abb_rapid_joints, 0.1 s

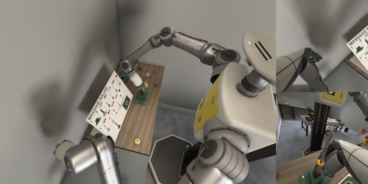R joints 76 45 -106 70 -49 84 71, 510 -218 149, -23 -29 -93, -78 62 0, 19, tips 16 32 134, 26 67 135, 7 67 135, -12 47 60. L joints 23 53 -2 127 47 -98 36, 582 398 339, 0 0 -100, -100 0 0, 104, tips 9 10 133, 25 -112 135, 7 -113 135, -11 -113 131. Torso joints 841. Base. Camera 304 431 982, 21 -56 -80, -92 -40 4
T_ROB_R: MoveAbsJ [76.2,45.3,-106.1,70.3,-48.9,84.4,71.5], vmax, fine, tool0;
T_ROB_R: g_MoveTo 18.8;
T_ROB_R: Set_thumb [15.5,32.2,134.0];
T_ROB_R: Set_index [25.6,67.1,135.2];
T_ROB_R: Set_middle [7.2,67.3,135.3];
T_ROB_R: Set_ring [-11.5,46.7,60.1];
T_ROB_L: MoveAbsJ [22.6,53.2,-2.2,126.6,47.5,-97.6,35.6], vmax, fine, tool0;
T_ROB_L: g_MoveTo 103.7;
T_ROB_L: Set_thumb [8.8,9.9,133.1];
T_ROB_L: Set_index [24.9,-112.5,134.8];
T_ROB_L: Set_middle [6.5,-112.6,135.3];
T_ROB_L: Set_ring [-11.3,-113.2,131.3];
Set_torso [840.9];
Set_base [0.0,0.0,0.0];

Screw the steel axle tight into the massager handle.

T_ROB_R: MoveAbsJ [70.9,54.4,-102.4,75.8,-40.5,69.9,88.5], vmax, fine, tool0;
T_ROB_R: g_MoveTo 4.0;
T_ROB_R: Set_thumb [15.5,45.2,131.1];
T_ROB_R: Set_index [24.5,61.4,133.4];
T_ROB_R: Set_middle [6.5,61.6,132.7];
T_ROB_R: Set_ring [-11.0,46.1,60.2];
T_ROB_L: MoveAbsJ [22.5,53.2,-2.3,126.6,47.4,-97.5,35.6], vmax, fine, tool0;
Set_torso [842.0];
Set_base [0.1,0.0,0.0];
